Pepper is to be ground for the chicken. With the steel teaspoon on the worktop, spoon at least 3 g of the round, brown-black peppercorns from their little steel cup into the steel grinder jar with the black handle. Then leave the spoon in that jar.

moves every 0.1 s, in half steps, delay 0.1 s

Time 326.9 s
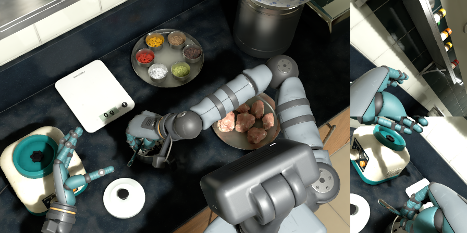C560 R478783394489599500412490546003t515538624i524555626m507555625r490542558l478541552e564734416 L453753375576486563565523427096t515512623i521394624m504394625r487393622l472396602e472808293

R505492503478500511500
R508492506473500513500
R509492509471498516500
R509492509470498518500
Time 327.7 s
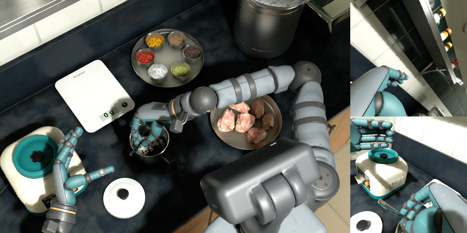C560 R479780396467585459413490549003t515538624i524555626m507555625r490542558l478541552e582746418 L453753375576486563565523427096t515512623i521394624m504394625r487393622l472396602e472808293

R509496514467500514500
R509496514469500515500e527520496
R510498515469500515500
R510500515467500514500
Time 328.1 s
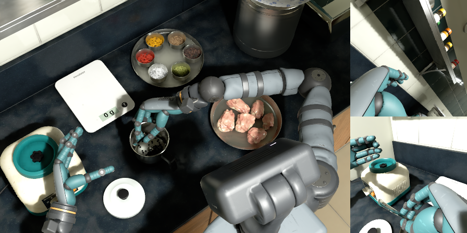C560 R481779399459569440414493551003t515538624i524555626m507555625r490542558l478541552e589751417 L453753375576486563565523427096t515512623i521394624m504394625r487393622l472396602e472809293

R510502515467500516500
R509502516469500515500
R509504516469500515500
R510504512472500515500
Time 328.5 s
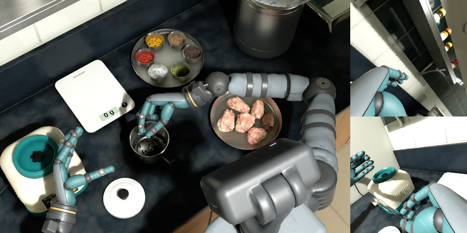C560 R482778402452550428415495553003t515538624i524555626m507555625r490542558l478541552e592761415 L453753375576486563565523427096t515512623i521394624m504394625r487393622l472396602e472809293

R509504509478500511500
R504504505486498506500
R502504501
R500506496506500497500
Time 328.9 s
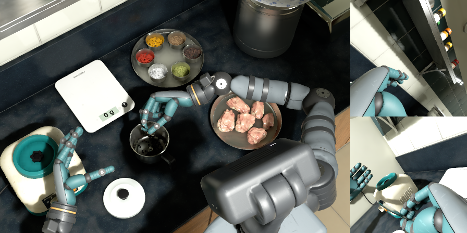C560 R483779404450536421415497553003t515538624i524555626m507555625r490542558l478541552e593767414 L453753375576486563565523427096t515512623i521394624m504394625r487393622l472396602e472809293

R498508490517500493500
R499510486524500488500
R497512485530500486500
R497516485531500485500
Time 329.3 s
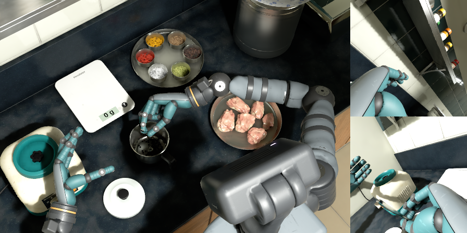C560 R483782402453549427415495552003t515538624i524555626m507555625r490542558l478541552e592761415 L453753375576486563565523427096t515512623i521394624m504394625r487393622l472396602e472809293

R497520485530500486500e488458510
R498522487529500488500
R498522490526500489500
R500526491524500488500
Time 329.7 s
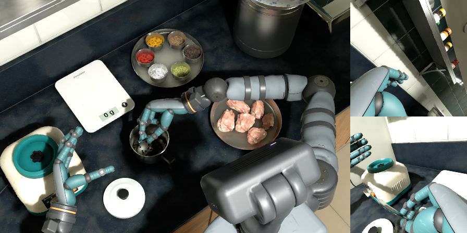C560 R482787400459569440414492551003t515538624i524555626m507555625r490542558l478541552e590754417 L453753375576486563565523427096t515512623i521394624m504394625r487393622l472396602e472808293

R499528493522500489500
R499526493518500491500
R500522496517500493500
R502514496512500495500
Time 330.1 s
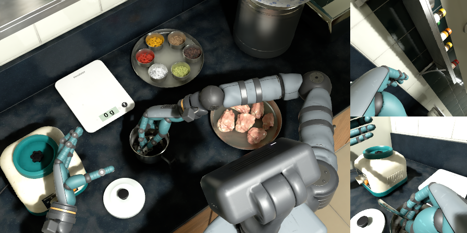C560 R482794400465581453414491549003t515538624i524555626m507555625r490542558l478541552e587752418 L453753375576486563565523427096t515512623i521394624m504394625r487393622l472396602e472808293

R502508496508500497500
hold
hold
hold
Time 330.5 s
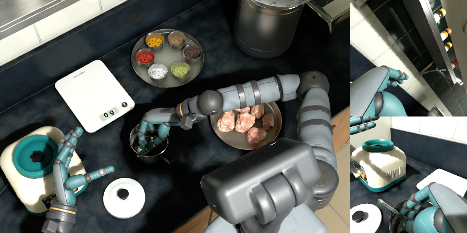C560 R482795400466583456413490549003t515538624i524555626m507555625r490542558l478541552e586752418 L453753375576486563565523427096t515512623i521394624m504394625r487393622l472396602e472808293

hold
hold
R502500496
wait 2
R501498498
hold
Rt500506498m500498499
Rt500502500i500499500m500499500
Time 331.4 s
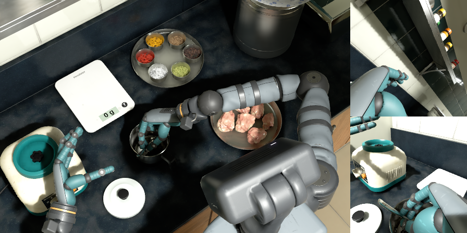C560 R482795400466583456413490549003t515538624i524555626m507555625r490542558l478541552e586752418 L453753375576486563565523427096t515512623i521394624m504394625r487393622l472396602e472808293

Rt500499500i500501500m500501500
Rt500499500i500502500m500501500
Rt500498500i500502500m500502500
Rt500497500i500503500m500503500
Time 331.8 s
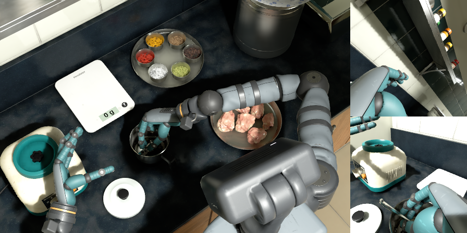C560 R482795400466583456413490549005t515536625i524557626m507557625r490542558l478541552e586752418 L453753375576486563565523427096t515512623i521394624m504394625r487393622l472396602e472808293

Rt500493500i500507500m500507500r500499502l500499502
Ri500507500m500507500r500499504l501498503
Rr500500504l500499505
Rr500500504
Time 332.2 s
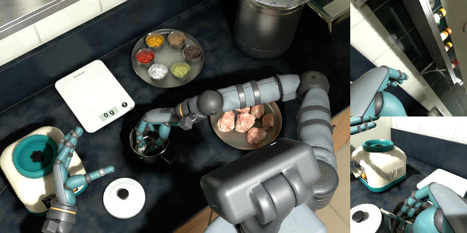C560 R482795400466583456413490549019t514530625i524564626m507564625r490541561l479539555e586752418 L453753375576486563565523427096t515512623i521394624m504394625r487393622l472396602e472808293

Rr500500502l500500504
Ri500500499r500500502l500500502
Rt500498500i500501499m500501500r500500502
R501494498l501500501
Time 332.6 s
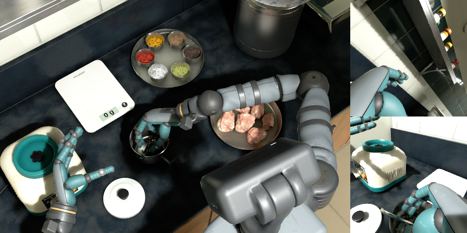C560 R482795400466583456413490549020t515529625i524564625m507565625r490542564l478539559e586752418 L453753375576486563565523427096t515512623i521394624m504394625r487393622l472396602e472808293

R501488498t500498500i500502500m500502500r500499501
R502478496r500499501
R502468496t501498500i500502500m500502500
R505458496t501493500i500507500m500507500
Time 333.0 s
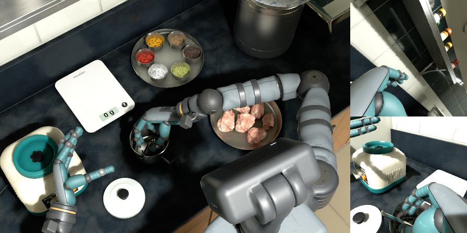C560 R482792400466583456413490549024t514527625i524566625m507567625r490541565l479539560e586751418 L453753375576486563565523427096t515512623i521394624m504394625r487393622l472396602e472808293

R509450496t500498500i500502500m500502500
R516444491t500494500i500506500m500506500e510468498 Le499500502
R524438485t500498500i500502500m500501500
R532432483t500493500i500507500m500507500
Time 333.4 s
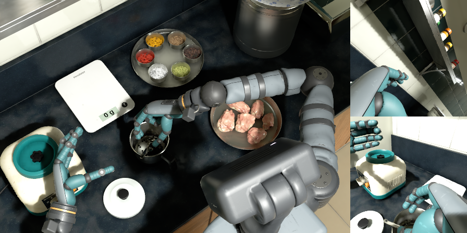C560 R485779398466583456414490549037t515521625i524573625m507573625r490541566l479539560e590744417 L453753375576486563565523427096t515512623i521394624m504394625r487393622l472396602e472808293

R538428479t500489500i500511500m500511500
R535434480t500484500i500515500m500516500
R532446483t500482500i500517500m500517500
R523462487t500486500i500513500m499513500
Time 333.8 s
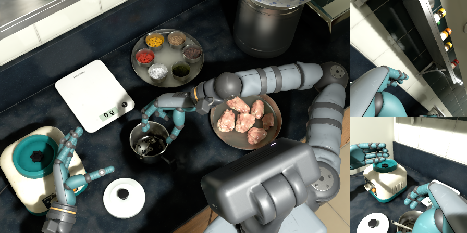C560 R491766395465583456414490549062t515509625i524586625m507586626r490541566l479539560e596739415 L453753375576486563565523427096t515512623i521394624m504394625r487393622l472396602e472808293

R514476491
R507486495
Rm500501500
hold
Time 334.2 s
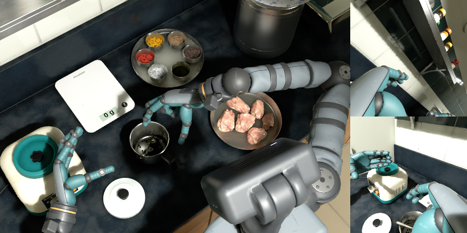C560 R494761393466583456414490549083t515497625i524596625m506596626r490541566l479539560e597738415 L453753375576486563565523427096t515512623i521394624m504394625r487393622l472396602e472808293

hold
hold
hold
hold
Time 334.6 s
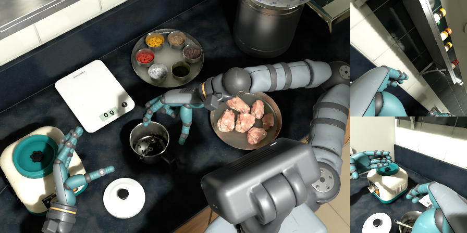C560 R494761393466583456413490549084t515497625i524596625m506596626r490541566l479539560e597738415 L453753375576486563565523427096t515512623i521394624m504394625r487393622l472396602e472808293

R501500498
hold
hold
hold
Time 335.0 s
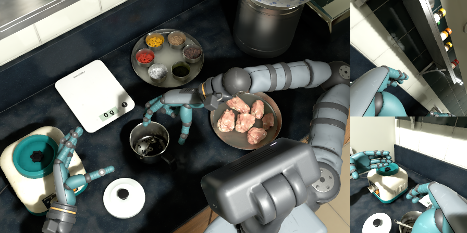C560 R494761393466583456413490549084t515497625i524596625m506596626r490541566l479539560e597738415 L453753375576486563565523427096t515512623i521394624m504394625r487393622l472396602e472808293

hold
hold
hold
hold
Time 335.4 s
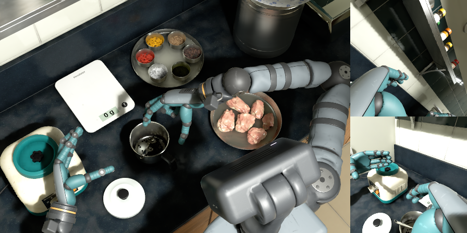C560 R494761393466583456413490549084t515497625i524596625m506596626r490541566l479539560e597738415 L453753375576486563565523427096t515512623i521394624m504394625r487393622l472396602e472808293

done
